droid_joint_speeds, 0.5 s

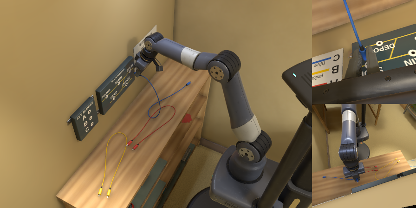R joints 13 38 55 6 65 -13, 667 -114 268, 39 1 -92, 2 100 2, 12. Torso joints 479. Base. Camera 75 841 1235, 32 -61 -73, -89 -46 0

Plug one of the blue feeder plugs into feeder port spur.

[-0.01, 0.07, -0.12, 0.00, 0.04, 0.01, 1.00, 0.000, 0.000, 0.000, 0.000]
